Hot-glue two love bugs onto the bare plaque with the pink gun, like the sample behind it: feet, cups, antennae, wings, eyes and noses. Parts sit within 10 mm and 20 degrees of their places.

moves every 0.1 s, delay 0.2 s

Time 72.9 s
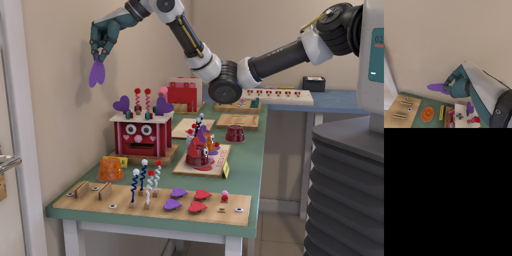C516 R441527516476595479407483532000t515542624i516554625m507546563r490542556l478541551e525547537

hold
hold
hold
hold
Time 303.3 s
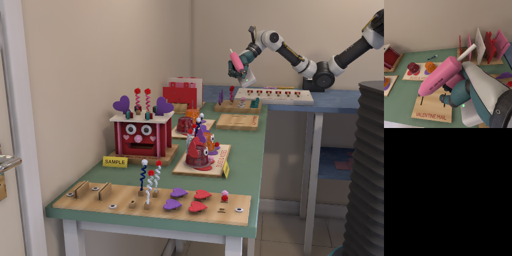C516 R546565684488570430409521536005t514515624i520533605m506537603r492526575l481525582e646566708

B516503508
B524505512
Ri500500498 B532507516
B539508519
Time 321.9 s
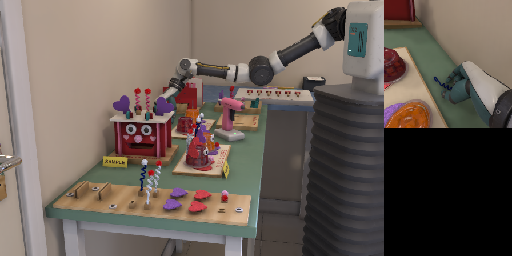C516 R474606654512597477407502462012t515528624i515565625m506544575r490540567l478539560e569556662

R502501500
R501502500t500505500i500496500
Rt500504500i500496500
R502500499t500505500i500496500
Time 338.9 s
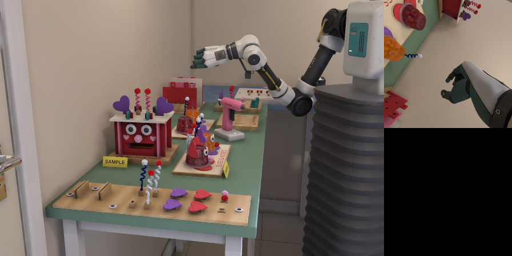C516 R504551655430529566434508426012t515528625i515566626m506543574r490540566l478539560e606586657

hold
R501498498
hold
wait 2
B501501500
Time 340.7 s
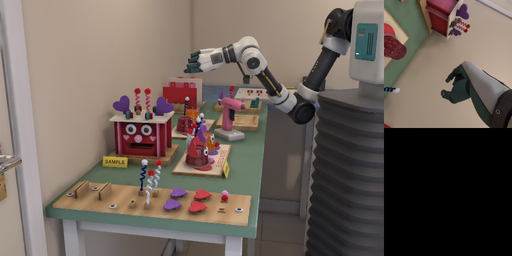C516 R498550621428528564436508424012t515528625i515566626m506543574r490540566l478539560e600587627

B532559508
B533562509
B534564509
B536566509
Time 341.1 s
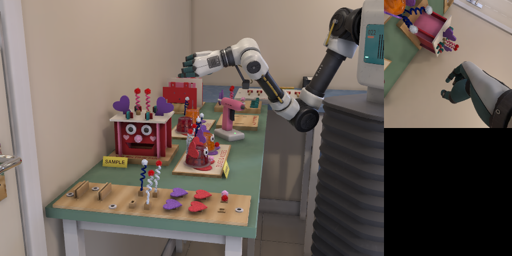C516 R493550591427528562437508423012t515528625i515566626m506543574r490540566l478539560e596587600

B536567509
B536568509
B537569509
B538569509
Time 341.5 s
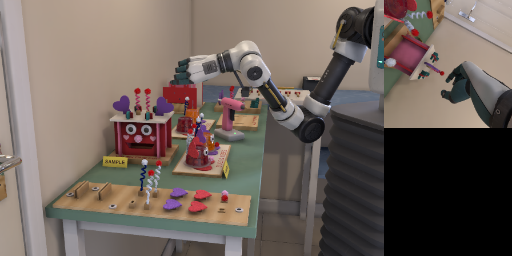C516 R489550557425528560439508421012t515528625i515566626m506543574r490540566l478539560e591587569

B538569509
B536568509
B536568509
B535566509
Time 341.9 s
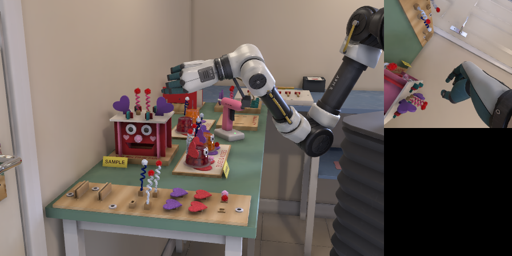C516 R485550520424528558441508419012t515528625i515566626m506543574r490540566l478539560e587587536

B534564508
B533561508
B532559508
B530556508
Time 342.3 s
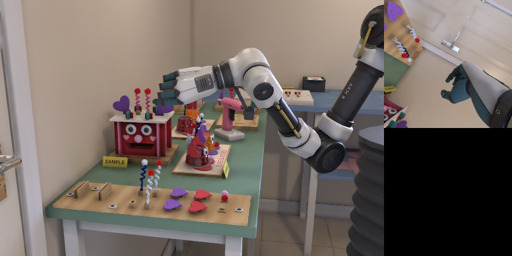C516 R483550486423528556443508418012t515528625i515566626m506543574r490540566l478539560e584586504

B528553507
B526548506
B524544506
B522540506
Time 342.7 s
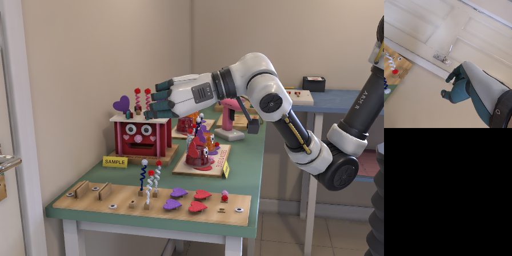C516 R481550457421528555445508417012t515528625i515566626m506543574r490540566l478539560e582586476

B520536505
B517531504
B514526503
B511521503
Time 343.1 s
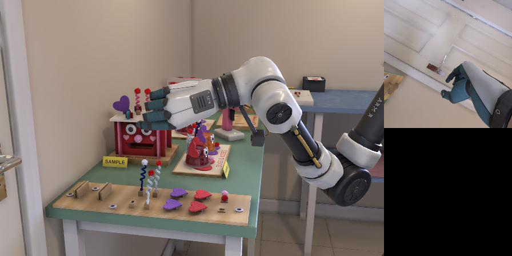C516 R480551435420528553446508416012t515528625i515566626m506543574r490540566l478539560e581586453

B509516502
B505510501
B502504500
hold
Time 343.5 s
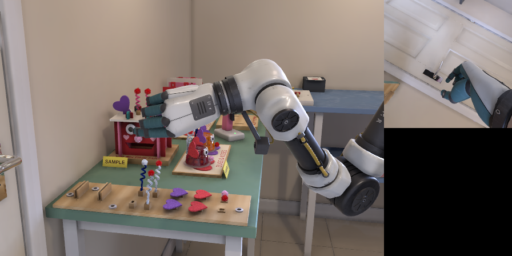C516 R480550426420528553447508416012t515528625i515566626m506543574r490540566l478539560e581586446

hold
hold
hold
hold
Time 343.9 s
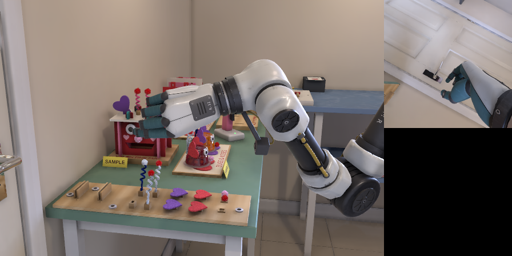C516 R480551426420529553447508416012t515528625i515566626m506543574r490540566l478539560e581586445

hold
hold
hold
R491506507499508497500
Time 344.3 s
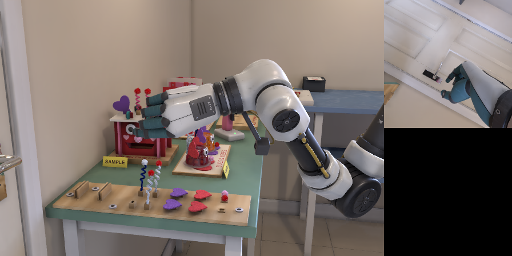C516 R480550426420528553447508416012t515528625i515566626m506543574r490540566l478539560e581587444

R480514516498518494500
R468527524498528493500
R464536528499534493500
R467542528501536494500
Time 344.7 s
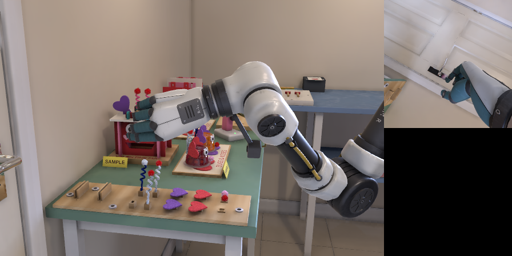C516 R476554430430533563436509424012t515528625i515566626m506543574r490540566l478539560e578586442

R474542525502536496500
R482540523501537497500
R488537522497538498500
R493532523493539499500
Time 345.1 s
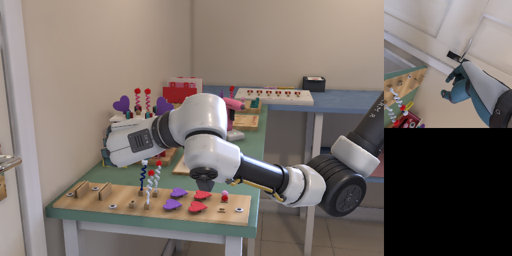C516 R464573443474537589407516466012t515528625i515566626m506543574r490540566l478539560e566579431

R496529523490540499500
R501523521490539499500
R505518518491536499500
R509514515494532499500
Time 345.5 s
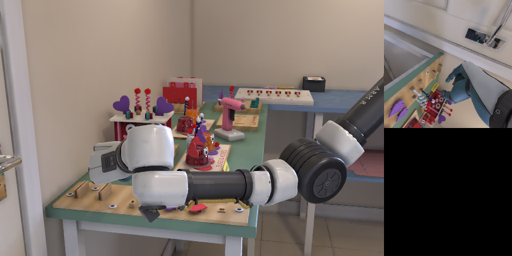C516 R464585451521546586403517515012t515528625i515566626m506543574r490540566l478539560e552566425

R511509512496525499500
R510505508498518499500
R507502504499509500500
hold
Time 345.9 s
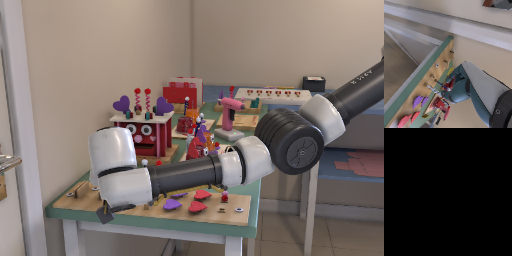C516 R467589455548550572413520544012t515528625i515566626m506543574r490540566l478539560e544555423

hold
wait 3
R502497500
hold
hold
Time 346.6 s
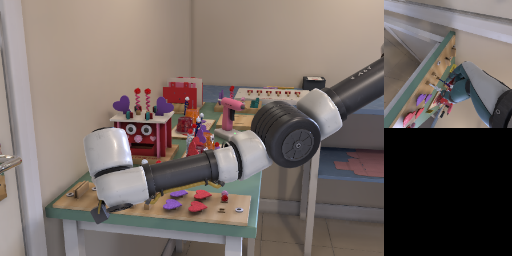C516 R468590456552551569415521549012t515528625i515566626m506543574r490540566l478539560e542552422

R502498500
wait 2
R508503507
R513508514501500500500
R518512520
R517512520
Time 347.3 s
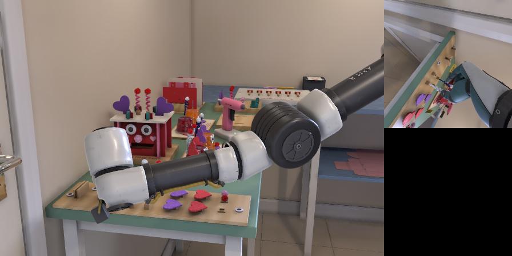C516 R469590456552551569415521549012t515528625i515566626m506543574r490540566l478539560e543553423

R515510515
R510506510
R506502505
hold
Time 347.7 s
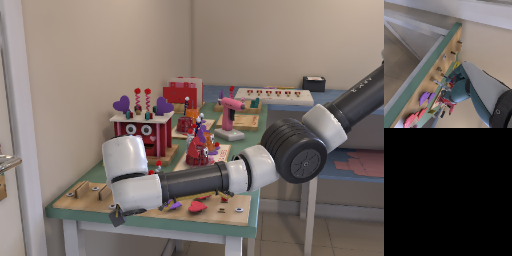C516 R475596464552550569415520549012t515528625i515566626m506543574r490540566l478539560e549563431

hold
hold
Rt500506500i500494500
hold
Rt500506500i501493500
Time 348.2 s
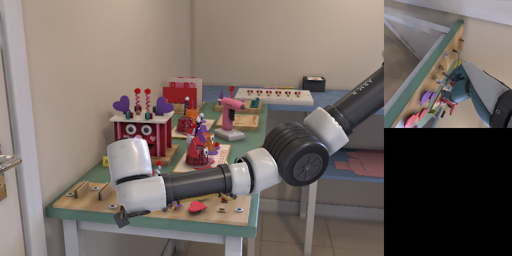C516 R476597465552550569415520549012t515528625i515566626m506543574r490540566l478539560e550564431

Rt500506500i501493500
Rt500506500i501494500
Rt500503499i500496499
Rt500507497i501492497m500500498r500500499l501501499
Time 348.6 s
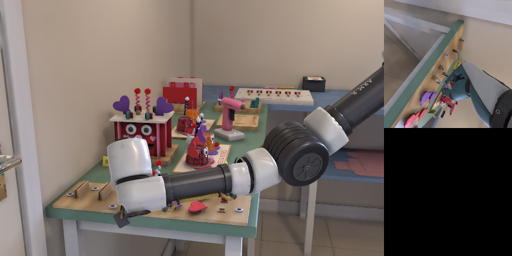C516 R476597465552550569415520549002t515534625i516559626m506543574r490540566l478539560e550564431

Rt501512495i502488495m500500497r500500497l501501497
R501496500m500500497
R501490499t501512496m500500497r500500497l501500497
R501482499m500500497r500500497
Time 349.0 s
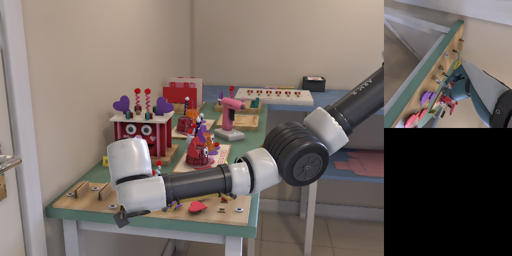C516 R476597465552550569415520549000t515535624i516557626m506543572r490540564l479540558e549564431

R502478499m500500497l500500498
R502479500m500500497r500500497l500500498
R502487500
Rm500500497r500501497l500501498
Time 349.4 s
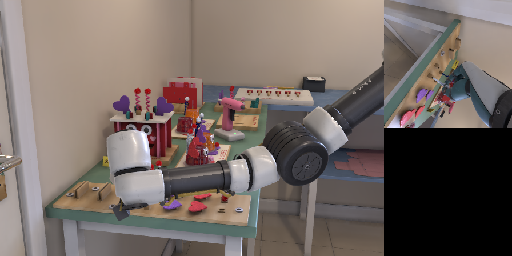C516 R475592465552550569415520549000t515536624i516556625m506544569r490540561l479539555e549564432

hold
Rt501510497m500500497l500501498
Rr500501498
R499491500499500504500
R493480499496499511500m500501498r499501499l500501499
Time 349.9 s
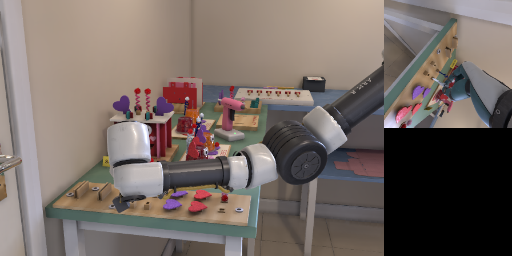C516 R476589465552550569415520549000t515536624i516556625m507544565r490541557l478541552e549563432

R488464499492497518500
R484450497489495524500
R483440495485494525500
R483436493482493523500
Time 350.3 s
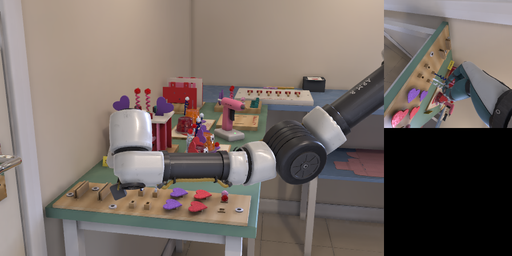C516 R472582465542562566412510546000t515536624i516556625m507545563r490542556l478542551e549564436

R484435492479491518500
R485435492478488515500
R486437494477486512500
R487441496477485510500
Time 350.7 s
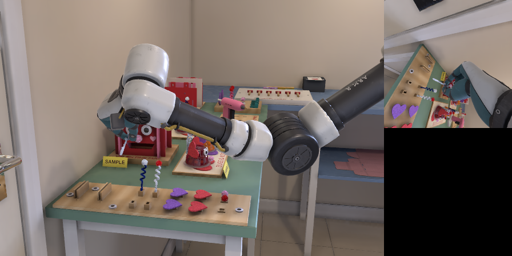C516 R465562462518582554408495538000t515537624i516556625m507545562r490542556l478542551e547561440

R489451499479485508500
R492467501484488506500
R496482502490492504500
R499492501
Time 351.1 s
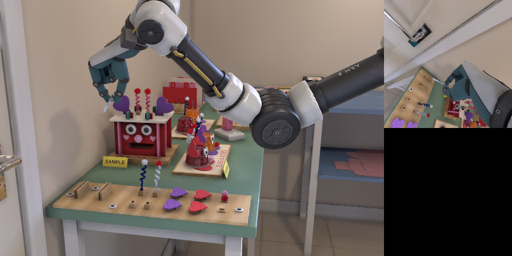C516 R458541460498596529403491522000t515537624i516556625m507545562r490542556l478542551e541550450

R501496499
hold
hold
hold
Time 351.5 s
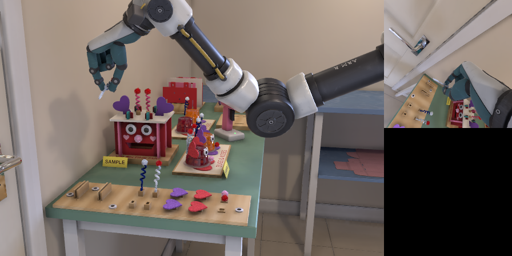C516 R457537460493598520402489516000t515537624i516556625m507545562r490542556l478542551e540547455

B499498499
B499496498
B498492497
B497488496
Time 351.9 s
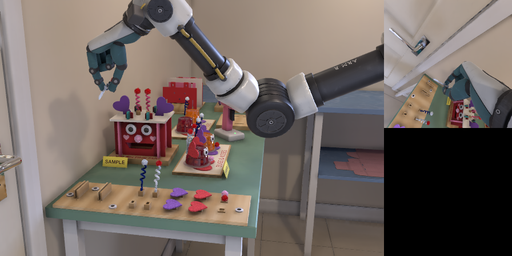C516 R457537460493598520402489516000t515537624i516556625m507545562r490542556l478542551e541547455

Rt502510497r500501500 B495485495
B494482494
B493479493
R502497499500500501500 B492476492
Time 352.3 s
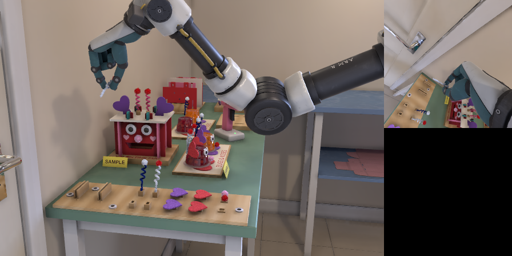C516 R456537466493598520402489517000t515537624i516556625m507545562r490542556l478542551e540547461

B491473491
B490470489
B489467488
B488465488
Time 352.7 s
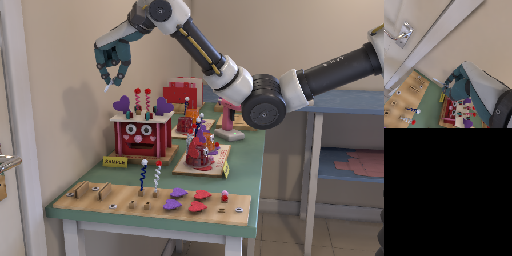C516 R456537482493598520403489520000t515537624i516556625m507545562r490543556l478542551e540547477

R502498500 B488462487
B487460486
B487458485
B486457485
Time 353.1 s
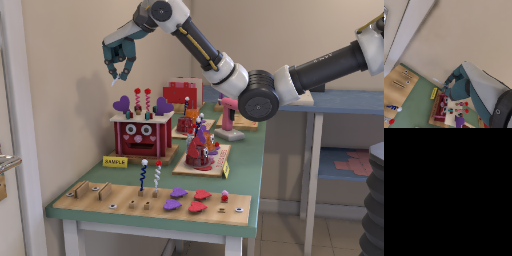C516 R457537504493598520403489523000t515537624i516556625m507545562r490543556l478542551e540547497

B485456485
B484454484
B484452483
B484452483
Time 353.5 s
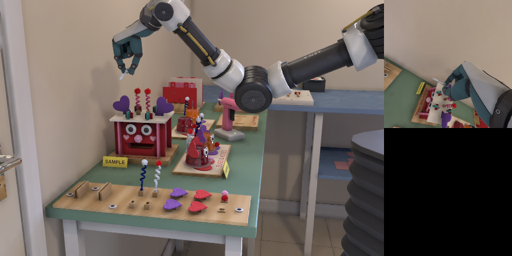C516 R458537527494598521404489527000t515537624i516556625m507545562r490543556l478542551e541547513

B484451483
B484451483
B484451483
B484451483
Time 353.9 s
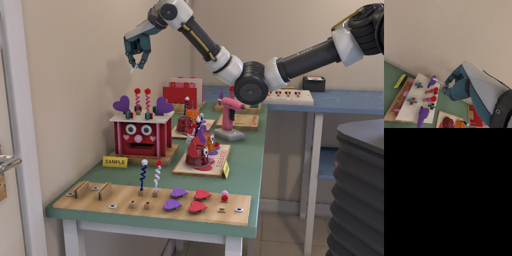C516 R461537560495598521406489532000t515537624i516556625m507545562r490543556l478542551e544547545

B484452483
B484452483
B484453483
B485453484
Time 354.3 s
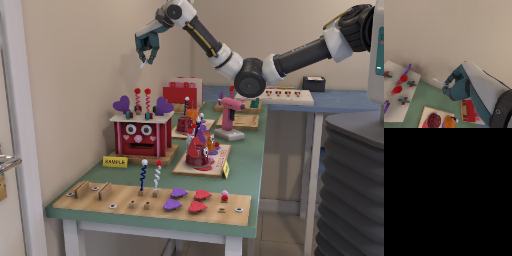C516 R465537585496598521407489536000t515537624i516556625m507545562r490543556l478542551e546547564

B485455484
B486456485
B486458485
B487461486
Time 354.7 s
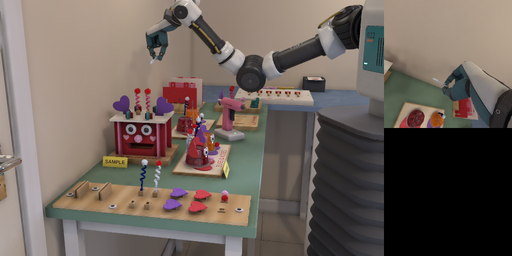C516 R470537613497598521409489540000t515537624i516556625m507545562r490543556l478542551e550547588

B487462487
B489465488
B489467489
B490470489
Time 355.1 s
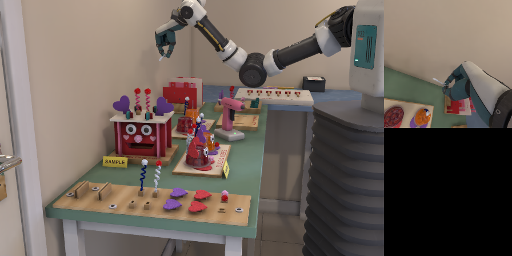C516 R476537637498598521411489544000t515537624i516556625m507545562r490543556l478542551e555547608

B491472490
B492475491
B493479493
B494482494
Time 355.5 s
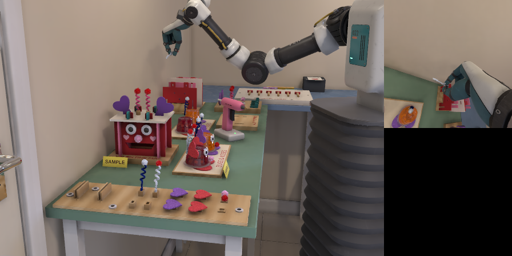C516 R482537657499598521412489547000t515537624i516556625m507545562r490543556l478542551e560547627

B495485495
B496488496
B498491497
B499495498
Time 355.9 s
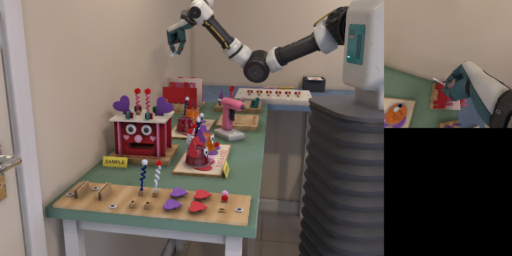C516 R485537666499598521413489548000t515537624i516556625m507545562r490543556l478542551e562548633

hold
hold
hold
hold
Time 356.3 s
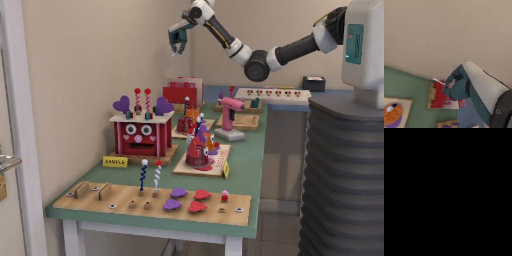C516 R486537669499598521413489549000t515537624i516556625m507545562r490543556l478542551e563547636

hold
hold
hold
hold
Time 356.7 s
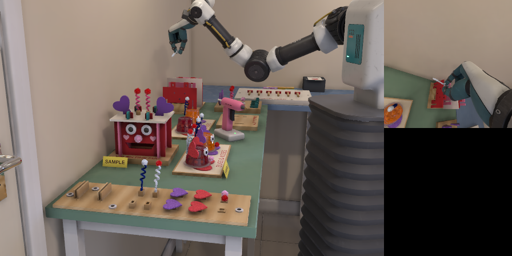C516 R486537669499598521413489549000t515537624i516556625m507545562r490543556l478542551e563547636

hold
R501513499498493502500
R500529500496486504500
R497549501493479507500
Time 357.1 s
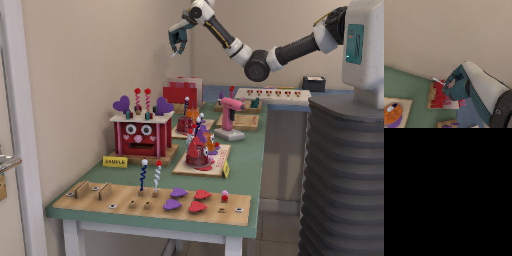C516 R486537669499598521413489549000t515537624i516556625m507545562r490543556l478542551e563547636

R492558500490474511500
R489564495489470511500
R488565491490467511500
R488566492493468508500
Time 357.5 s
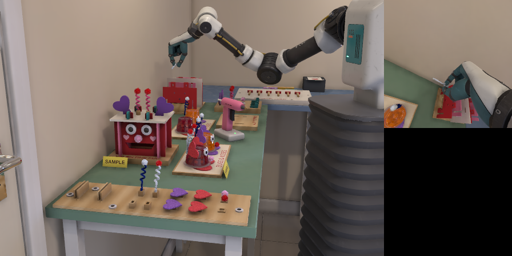C516 R483556669485598510404483524000t515537624i516556625m507545562r490543556l478542551e585552655

R489567497496470507500
R491565502496475505500
R493562504495480504500
R496552502496486503500
